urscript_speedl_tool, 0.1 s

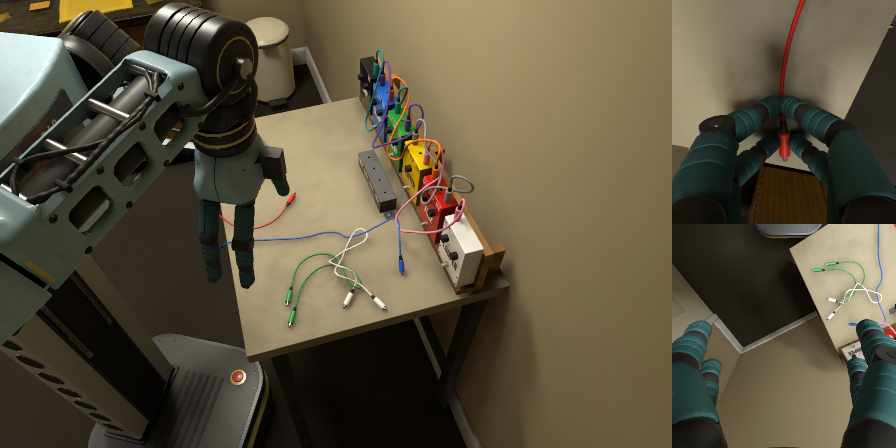R -116 443 354, 0 100 0, 23 0 97, 112, tips 19 -66 131, 19 66 131, -19 66 131, -19 -66 131. L -322 872 1017, 3 100 -3, -87 1 -49, 0, tips 19 4 132, 19 -8 133, -19 -11 131, -19 11 131. Base. Camera 888, -3 78 62, 100 4 0

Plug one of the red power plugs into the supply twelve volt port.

speedl(in_tool([0.000, 0.000, 0.000, 0.00, 0.00, 0.00]), a=5) # right
rq_move(0) # right
set_thumb([0.000, 0.000, 0.000]) # right
set_index([0.000, 0.000, 0.000]) # right
set_middle([0.000, 0.000, 0.000]) # right
set_ring([0.000, 0.000, 0.000]) # right
speedl(in_tool([0.000, 0.000, 0.000, 0.00, 0.00, 0.00]), a=5) # left
rq_move(255) # left
set_thumb([0.000, 0.000, 0.000]) # left
set_index([0.000, 0.000, 0.000]) # left
set_middle([0.000, 0.000, 0.000]) # left
set_ring([0.000, 0.000, 0.000]) # left
set_base([0.000, 0.000, 0.00])
